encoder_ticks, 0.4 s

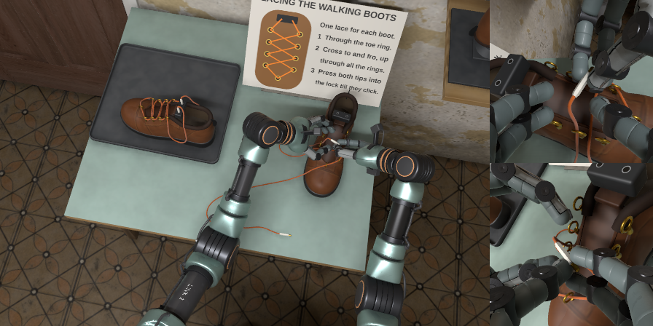R joints 63 -7 58 40 -93 75, 719 -9 902, 27 71 -65, 61 -65 -45, 0, tips 0 -7 145, 12 7 146, -12 2 145. L joints 57 -7 69 35 -89 25, 729 30 903, 43 -66 -62, -90 -28 -32, 29, tips 0 24 145, 12 -23 147, -12 -22 147. Torso joints 491. Base. Camera 131 58 2144, 34 11 -93, 34 -94 1
2762,1968,2707,2499,989,2906,0,0,-7,145,12,7,146,-12,2,145,2693,1973,2832,2449,1034,2329,29,0,24,145,12,-23,147,-12,-22,147,491,0,0,2048

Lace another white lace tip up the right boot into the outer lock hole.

2763,1968,2706,2499,989,2907,0,0,-1,142,12,2,144,-12,-1,144,2696,1979,2828,2460,1034,2332,19,0,19,145,12,-18,146,-12,-16,147,491,0,0,2048
